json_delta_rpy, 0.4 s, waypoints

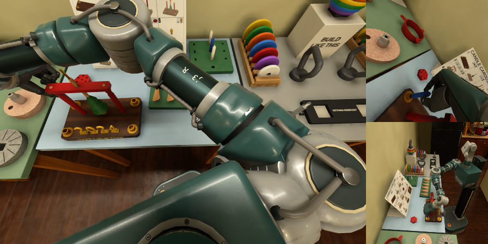R 540 239 931, -4 -23 -97, 99 -11 -1, 3, tips 15 34 124, 16 59 125, 6 44 71, -10 41 62, -21 40 57. Base. Camera 109 -24 1321, 38 -17 -91, -40 -92 0

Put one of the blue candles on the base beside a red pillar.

{"arm": {"position": {"x": -0.8, "y": 0.2, "z": -9.5}, "grip": 0.00, "thumb": {"thumb_x": 0.1, "thumb_y": 3.8, "thumb_z": -0.9}, "index": {"index_x": 0.8, "index_y": -3.6, "index_z": -0.9}, "middle": {"middle_x": -0.1, "middle_y": -0.2, "middle_z": 0.5}, "ring": {"ring_x": -0.1, "ring_y": 0.2, "ring_z": -0.1}, "little": {"little_x": 0.1, "little_y": -0.5, "little_z": 0.4}}}
